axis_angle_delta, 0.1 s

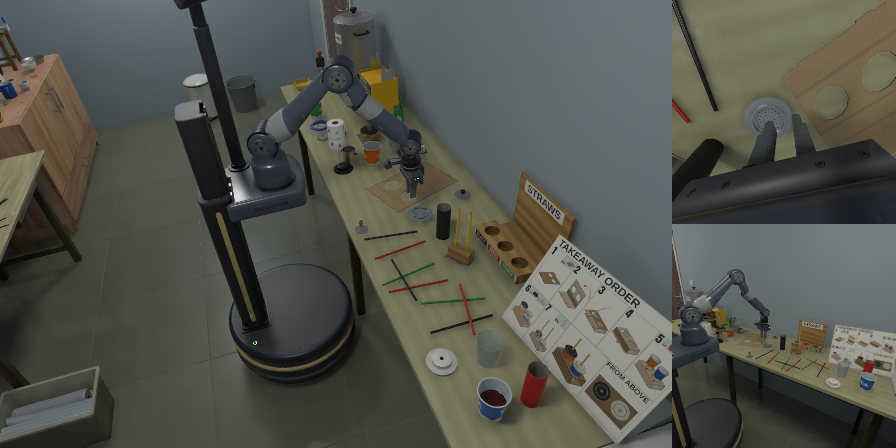R 541 -172 874, 2 7 -100, -2 100 7, 24. Base. Camera 14 -1531 1938, 13 76 -63, 96 -25 -11

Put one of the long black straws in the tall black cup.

position: -1.7 -5.0 -1.5; rotation: -0.33 0.57 -0.75 5.3
base: 0.0 0.0 0.0
